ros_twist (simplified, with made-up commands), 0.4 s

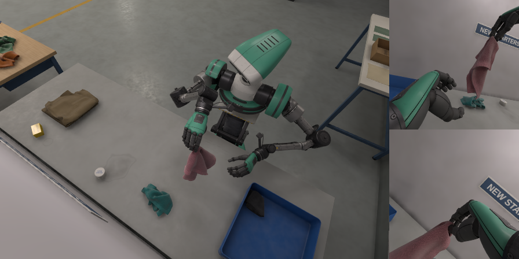R 628 -28 470, 46 8 -88, 87 17 47, 0, tips 16 42 123, 21 57 126, 4 55 125, -13 50 122, -27 51 109. L 506 121 239, 44 -79 -43, -87 -26 -41, 54, tips 15 -12 124, 21 -81 125, 4 -82 125, -12 -82 122, -27 -83 109. Base. Camera 987 130 1161, -52 -24 -82, -49 87 5

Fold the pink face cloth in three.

right_twist: {linear: {x: 0.000, y: 0.000, z: 0.000}, angular: {x: 0.00, y: 0.00, z: 0.00}}
right_gripper: {position: 0.000}
right_thumb: {thumb_x: 0.000, thumb_y: 0.000, thumb_z: 0.000}
right_index: {index_x: 0.000, index_y: 0.000, index_z: 0.000}
right_middle: {middle_x: 0.000, middle_y: 0.000, middle_z: 0.000}
right_ring: {ring_x: 0.000, ring_y: 0.000, ring_z: 0.000}
right_little: {little_x: 0.000, little_y: 0.000, little_z: 0.000}
left_twist: {linear: {x: 0.016, y: -0.049, z: -0.052}, angular: {x: -0.47, y: 0.08, z: 0.30}}
left_gripper: {position: 0.049}
left_thumb: {thumb_x: 0.000, thumb_y: -0.005, thumb_z: 0.000}
left_index: {index_x: 0.000, index_y: 0.004, index_z: 0.000}
left_middle: {middle_x: 0.000, middle_y: 0.002, middle_z: 0.000}
left_ring: {ring_x: 0.000, ring_y: 0.003, ring_z: 0.000}
left_little: {little_x: 0.000, little_y: 0.002, little_z: 0.000}
cmd_vel: {linear: {x: 0.000, y: 0.000}, angular: {z: 0.000}}
